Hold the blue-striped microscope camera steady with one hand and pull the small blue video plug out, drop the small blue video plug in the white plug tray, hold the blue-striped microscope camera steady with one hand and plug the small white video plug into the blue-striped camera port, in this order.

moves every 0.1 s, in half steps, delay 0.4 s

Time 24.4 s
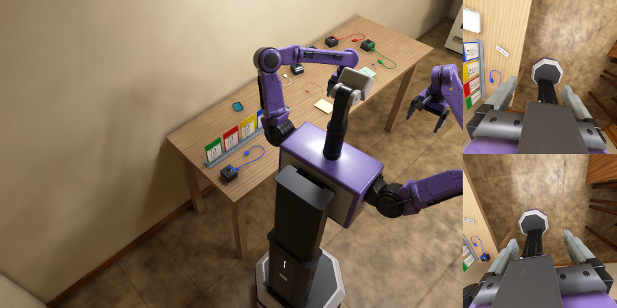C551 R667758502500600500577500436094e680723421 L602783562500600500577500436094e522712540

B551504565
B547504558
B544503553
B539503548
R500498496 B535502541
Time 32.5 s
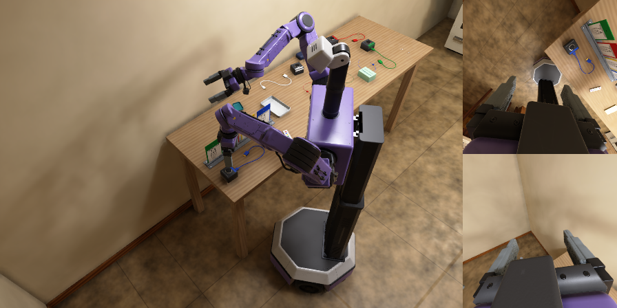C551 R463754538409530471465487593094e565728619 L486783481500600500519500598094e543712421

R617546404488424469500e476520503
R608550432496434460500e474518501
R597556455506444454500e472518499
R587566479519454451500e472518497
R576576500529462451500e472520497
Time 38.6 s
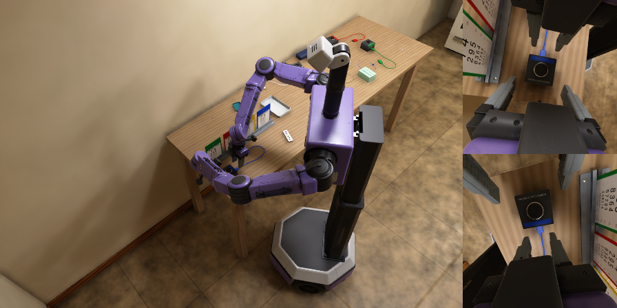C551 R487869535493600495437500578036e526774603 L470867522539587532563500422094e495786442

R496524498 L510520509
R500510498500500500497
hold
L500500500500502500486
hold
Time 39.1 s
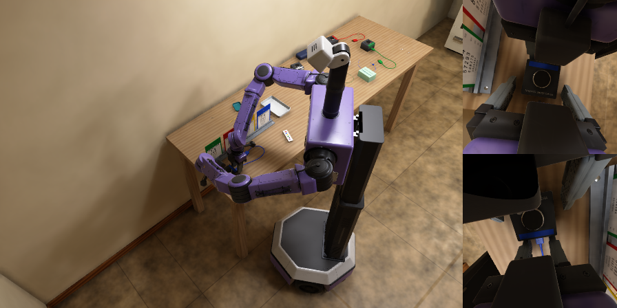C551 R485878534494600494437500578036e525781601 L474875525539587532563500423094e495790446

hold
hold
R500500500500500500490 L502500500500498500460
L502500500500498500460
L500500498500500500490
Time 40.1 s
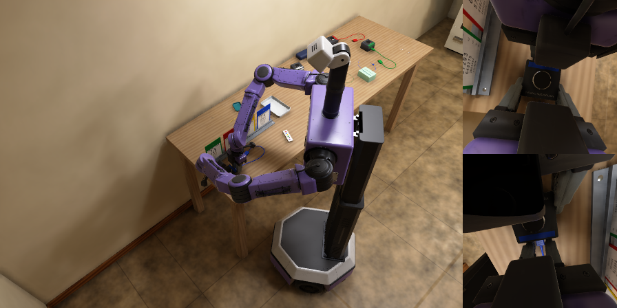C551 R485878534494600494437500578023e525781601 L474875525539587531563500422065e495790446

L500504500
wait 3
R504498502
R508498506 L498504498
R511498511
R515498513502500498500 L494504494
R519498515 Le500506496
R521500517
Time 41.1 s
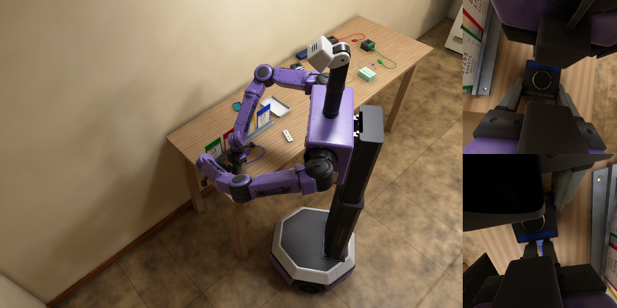C551 R486878535494600494437500578015e525781601 L474875525539586532563500422065e495790446

R521500517 L500504498
R519500517 L504504502
R515500511
hold
hold
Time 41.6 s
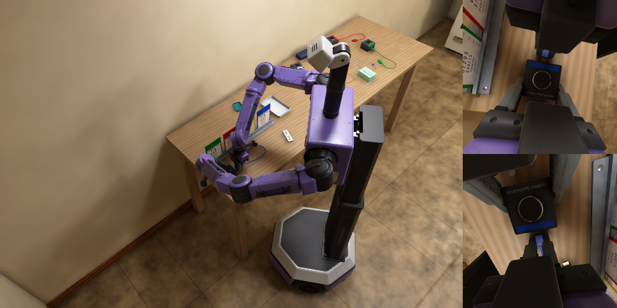C551 R489878537494600495437500578015e527779604 L473875525539587532563500422065e496791445

hold
hold
hold
R500502502
R498502502
hold
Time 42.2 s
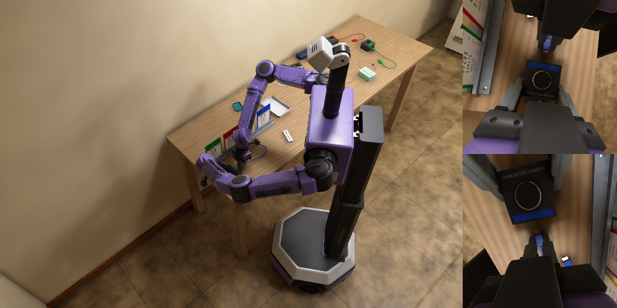C551 R491878539494600495437500578015e527779605 L473875525538587531563500422065e495791445

hold
hold
L500500500500500500500
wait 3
R500478500 L502502500500500498529
R500454500 L502502502
R500418502e511452519 L502502502
R502392504500502500500e517438523 L500498500
R506368508e528424534 L496486496
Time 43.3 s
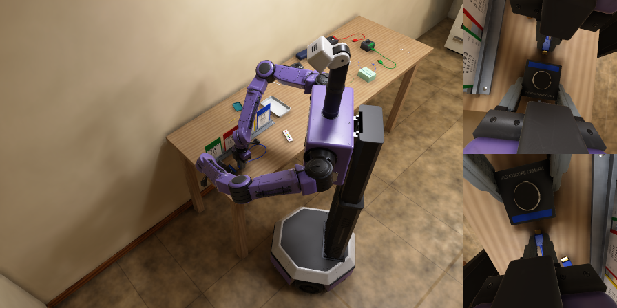C551 R491878539494600495437500578015e527778605 L473875525538587531563500422065e495791445

R511358515500504500500e534420532 L489470489502500498500
R517352519e544420536 L477460481506500494500
R519352523500504498500e548424533 L473460477511500489500
R519354527500508498500e552430531 L473470477513502485500
R516354529500512498500e557430527 L477480481513502483500
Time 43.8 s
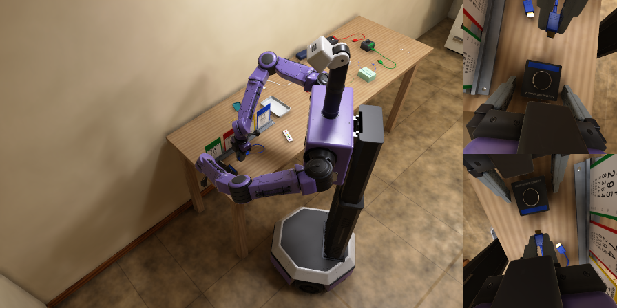C551 R492856540493600495438500578015e532764611 L473874525539587531563500422094e495790445

R518354533500516498500e561434523 L487490487511500487500
R520358541502522498500e565436521 L494496496
R531372560502538498500e579444528
R544392582502556496500e592458539
R558426607502572494500e607482552
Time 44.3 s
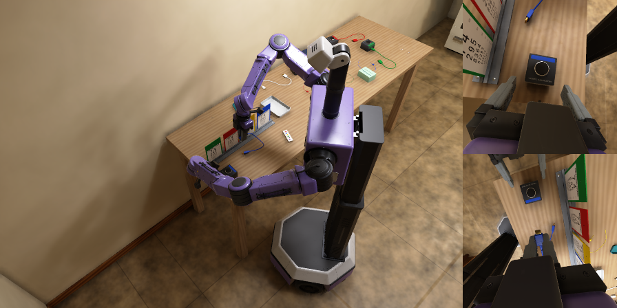C551 R495822546492600494443500582015e545747619 L467867520547579538562500422094e496791443

R568454624502580492500e613504556
R573480630501584490500e617530558
R575492632501586490500e617550554
R577498628501582490500e611580552
R579500626500576492500e602616547
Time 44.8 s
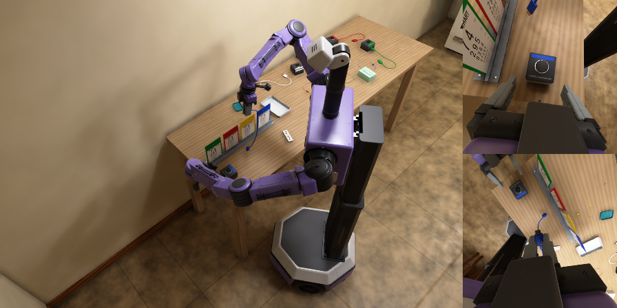C551 R504797563492600498478500598015e567741629 L467867519549578539563500422094e496792443

R586500623500566492500e592642537
R586502619500554494500
R577502602500538494500e572622504
R564502581502524496500e564584493
R557502567502516496500e561550487
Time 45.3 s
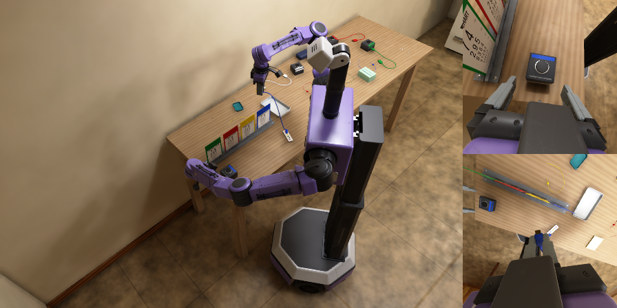C551 R522796592497600499540502592015e593762641 L467867520549578539563500422094e496792443

R556502569502514498500e573522480
R562500583502516498500e586510472
R565500602504516498500e590498467
R546500623506518500500e567494474
R519498635506518504500e537490484
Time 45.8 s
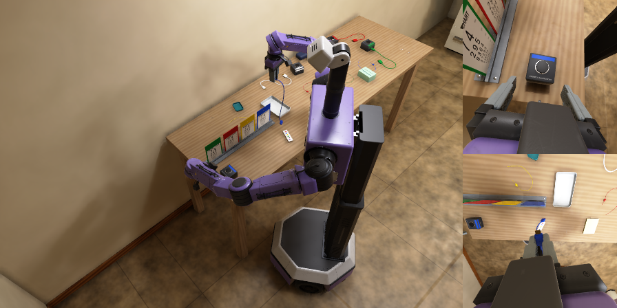C551 R538796613499600499562501579015e609783639 L467867520549578539563500422094e496792443

R483500633508516506500e502486500
R460500618510514507500e479484511
R455500590510510505500e465486516
R465500562508508504500e471494513
R480500533
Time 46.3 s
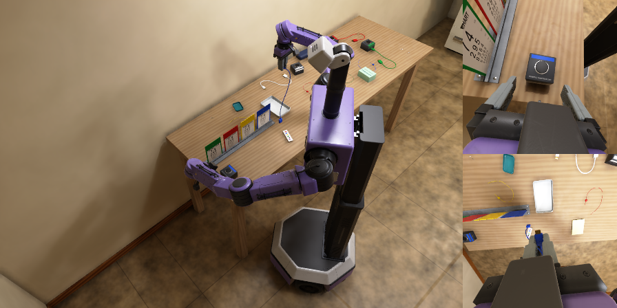C551 R548796638498600501571501570015e622781635 L467867520548578539563500422094e496792443

hold
hold
hold
hold
hold
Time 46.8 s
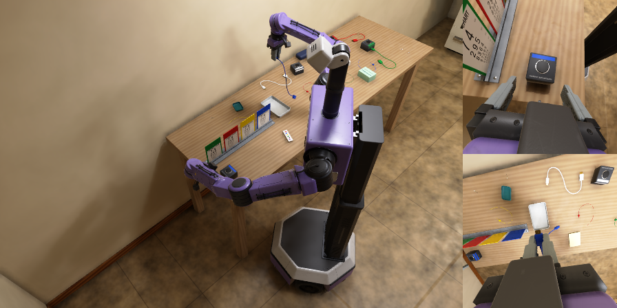C551 R540796655495600506576500565015e617780637 L467867520549578539563500422094e496792443

hold
hold
hold
hold
hold
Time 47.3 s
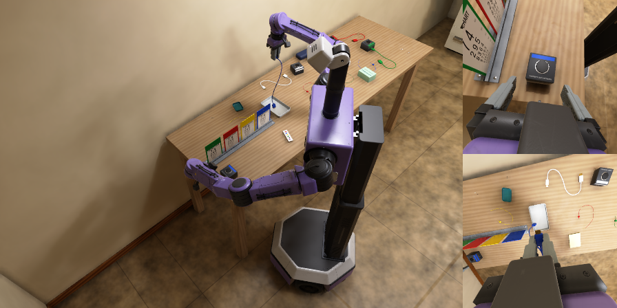C551 R540796655495600506576500565015e617780637 L467867520549578539563500422094e496792443

hold
hold
hold
hold
hold
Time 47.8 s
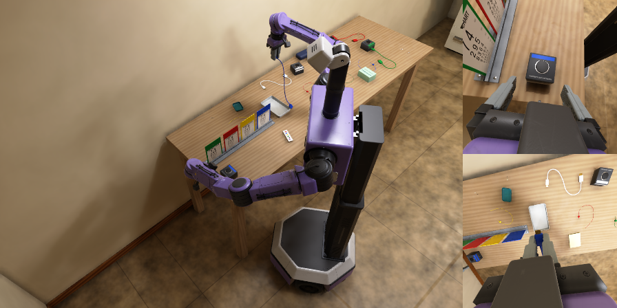C551 R540796655495600506576500565015e617780637 L467867520549578539563500422094e496792443

hold
hold
hold
hold
hold
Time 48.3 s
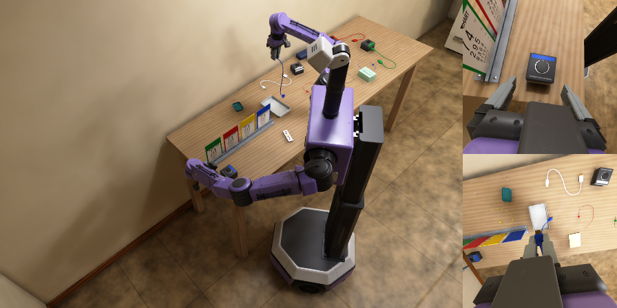C551 R540796655495600506576500565015e617780637 L467867520549578539563500422094e496792443

hold
hold
hold
hold
hold
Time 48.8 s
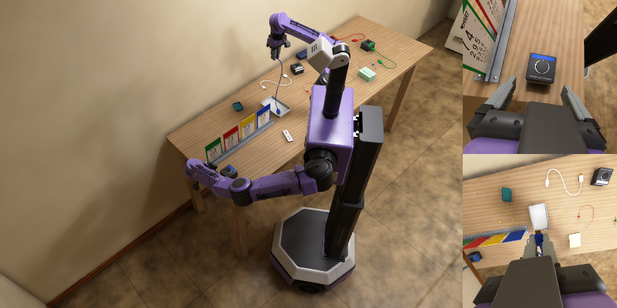C551 R540796655495600506576500565015e617780637 L467867520549578539563500422094e496792443

hold
hold
hold
hold
hold
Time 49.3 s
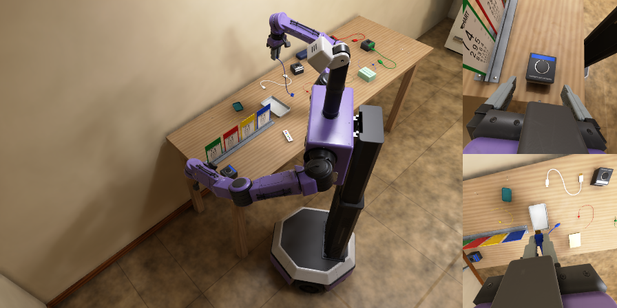C551 R540796655495600506576500565015e617780637 L467867520549578539563500422094e496792443

hold
hold
hold
hold
hold
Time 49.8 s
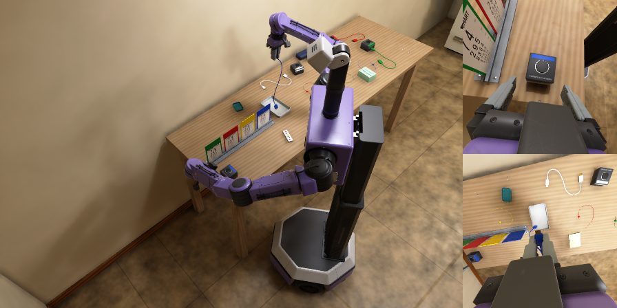C551 R540796655495600506576500565015e617780637 L467867520549578539563500422094e496792443

hold
hold
hold
hold
hold
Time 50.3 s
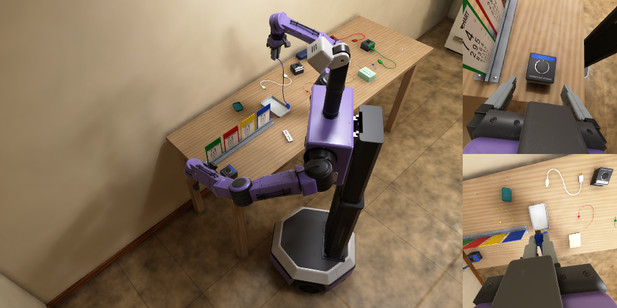C551 R540796655495600506576500565015e617780637 L467867520549578539563500422094e496792443

hold
hold
hold
hold
hold
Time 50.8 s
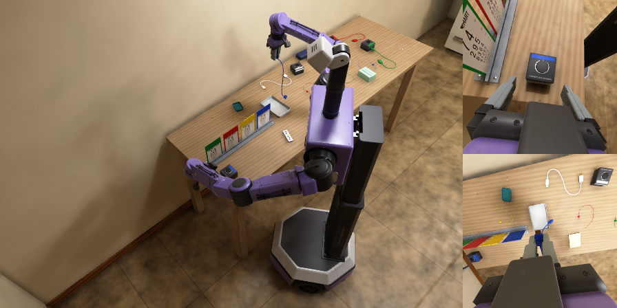C551 R540796655495600506576500565015e617780637 L467867520549578539563500422094e496792443

hold
hold
hold
hold
hold
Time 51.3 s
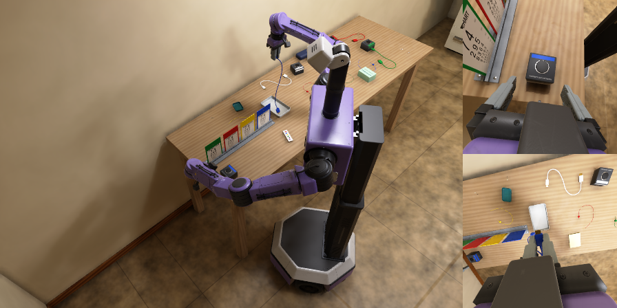C551 R540796655495600506576500565015e617780637 L467867520549578539563500422094e496792443

hold
hold
hold
hold
hold
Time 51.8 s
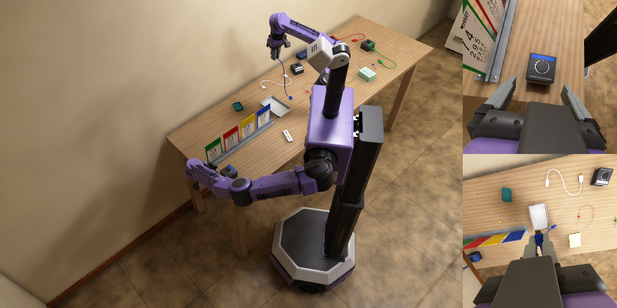C551 R540796655495600506576500565015e617780637 L467867520549578539563500422094e496792443

hold
hold
hold
hold
hold
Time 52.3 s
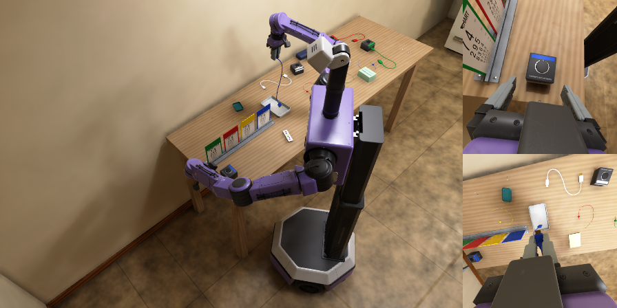C551 R540796655495600506576500565015e617780637 L467867520549578539563500422094e496792443

hold
hold
hold
hold
hold
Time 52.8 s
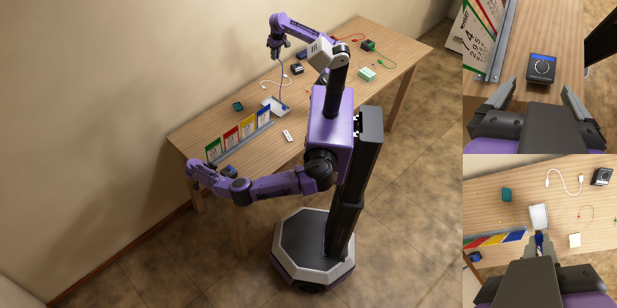C551 R540796655495600506576500565015e617780637 L467867520549578539563500422094e496792443

hold
hold
hold
hold
hold
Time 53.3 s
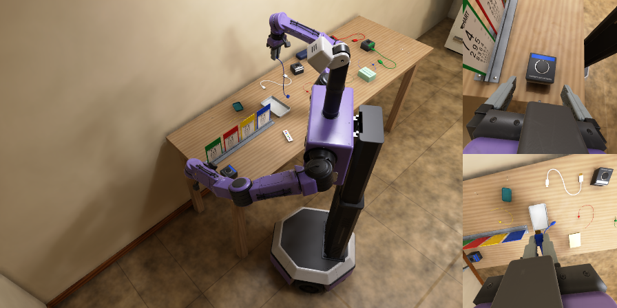C551 R540796655495600506576500565015e617780637 L467867520549578539563500422094e496792443

hold
hold
hold
hold
hold
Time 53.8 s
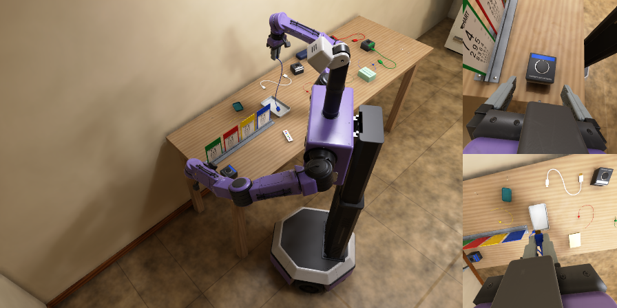C551 R540796655495600506576500565015e617780637 L467867520549578539563500422094e496792443

hold
hold
hold
hold
hold
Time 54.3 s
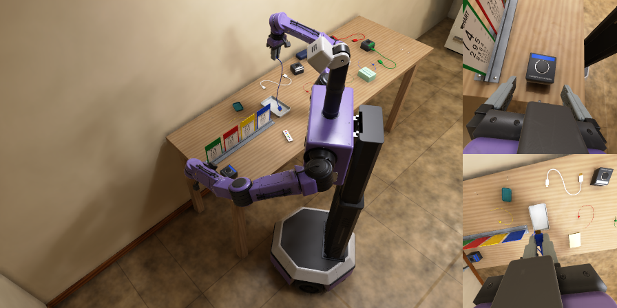C551 R540796655495600506576500565015e617780637 L467867520549578539563500422094e496792443

hold
hold
hold
hold
hold
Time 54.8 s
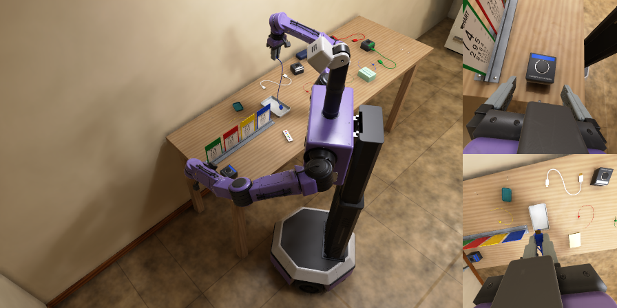C551 R540796655495600506576500565015e617780637 L467867520549578539563500422094e496792443

hold
hold
hold
hold
hold
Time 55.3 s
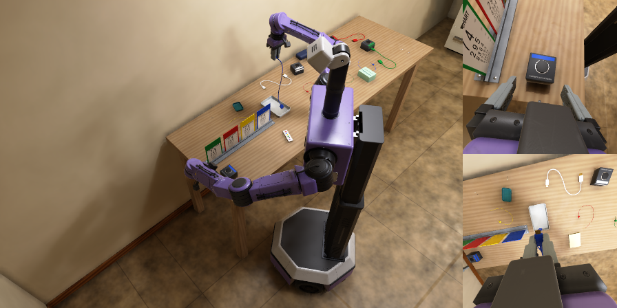C551 R540796655495600506576500565015e617780637 L467867520549578539563500422094e496792443

hold
hold
hold
hold
hold
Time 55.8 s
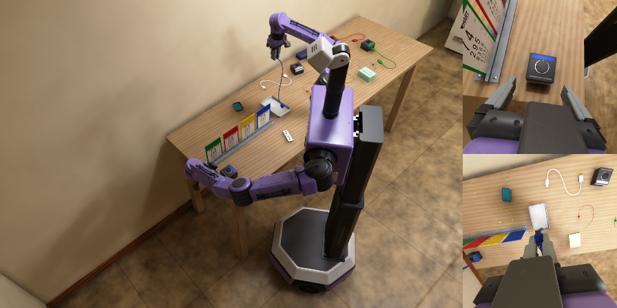C551 R540796655495600506576500565015e617780637 L467867520549578539563500422094e496792443

hold
hold
hold
hold
hold
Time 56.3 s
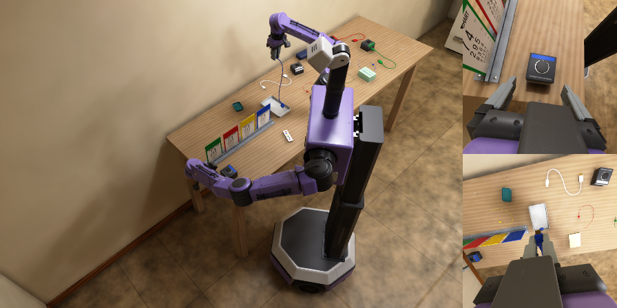C551 R540796655495600506576500565015e617780637 L467867520549578539563500422094e496792443

hold
hold
hold
hold
hold
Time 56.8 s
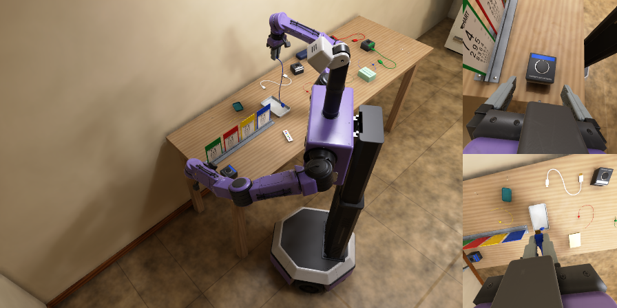C551 R540796655495600506576500565015e617780637 L467867520549578539563500422094e496792443

hold
hold
hold
hold
hold
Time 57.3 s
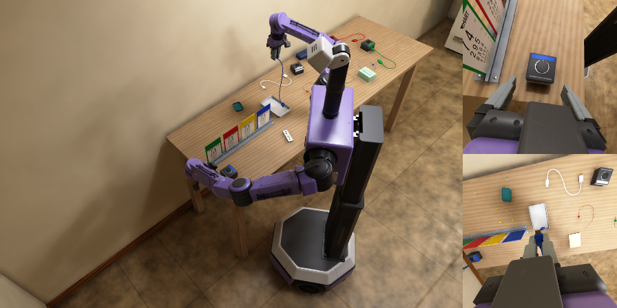C551 R540796655495600506576500565015e617780637 L467867520549578539563500422094e496792443

R498512502
R494526506
R492548508
R492564508
R494582504502500502500
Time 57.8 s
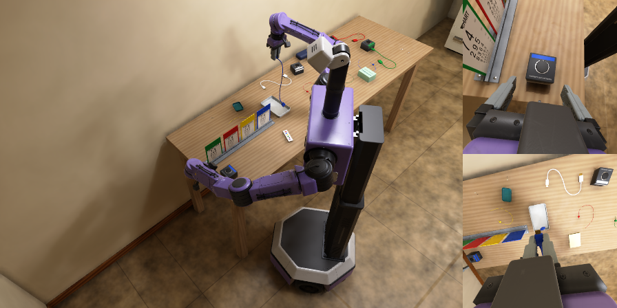C551 R540796655495600506576500565015e617780637 L467867520549578539563500422094e496792443

R494590502
R496596496
R498598492
R503598488498500500500
R505598486e521534483
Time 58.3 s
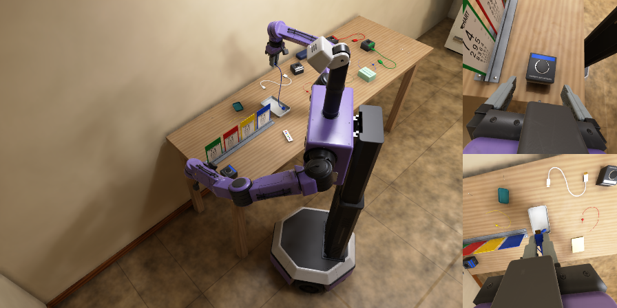C551 R539812656494600507576500565015e619785636 L467867520549578539563500422094e496792443

R507600486e519534483
R505600486
R505598486
R505594488
R505588490
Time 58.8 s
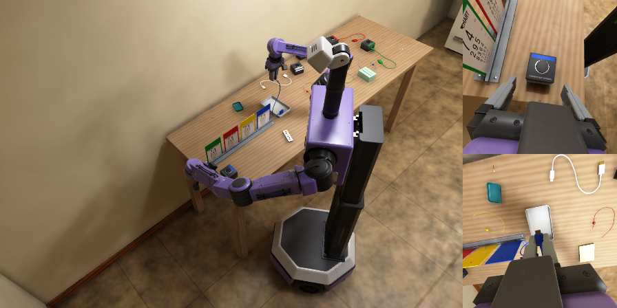C551 R539835654495600506576500565015e623791632 L467867520549578539563500422094e496792443

R502582492
R502576494e500514496
R502570496
R500566498
R500562500
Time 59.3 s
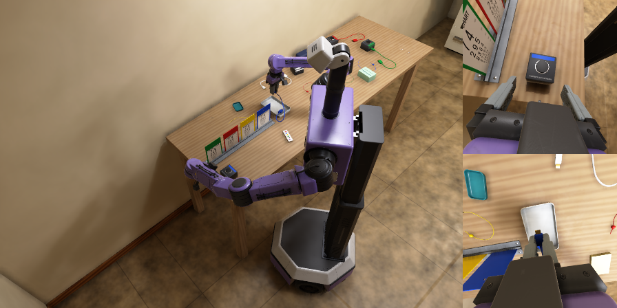C551 R540856651495600506576500565015e624794631 L467867520549578539563500422094e496792443

R500558500
R502552500e492508502
R500544498
R500534500
R500520500
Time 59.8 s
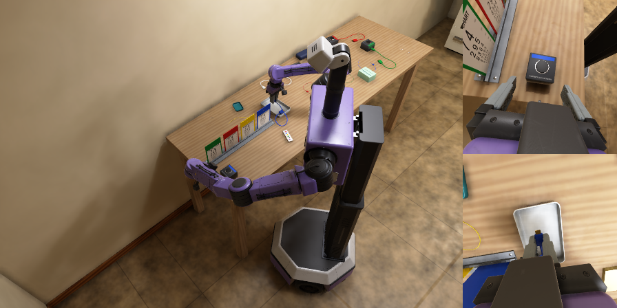C551 R540872651495600506576500565015e622795632 L467867520549578539563500422094e496792443

hold
hold
hold
hold
hold
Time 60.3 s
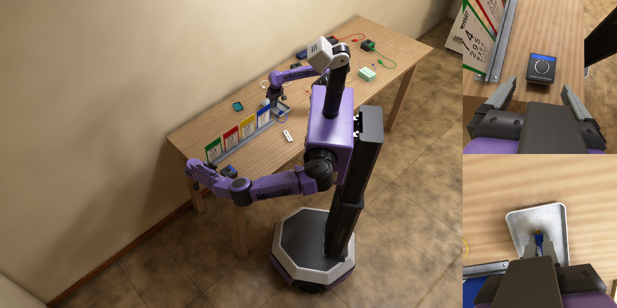C551 R540879651494600506576500565015e621796632 L467867520549578539563500422094e496792443

R500500500500500500523
hold
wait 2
R500496500
R500478500500496500500
R502456500500490500500
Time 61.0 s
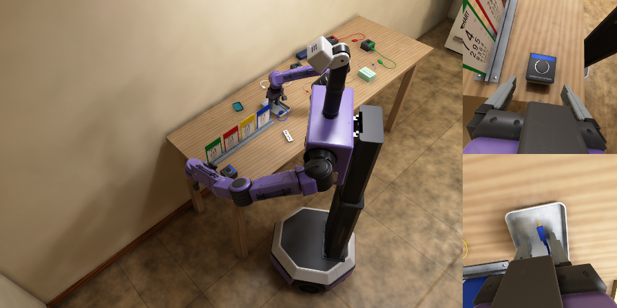C551 R540879651494600506576500565038e621796632 L467867520549578539563500422094e496792443

R504422502500482500500e525500487
R506396506500472500500e525502485
R503382518498450498500e514496493
R498388530498428496500e496488506
R490420544496410494500e475484519
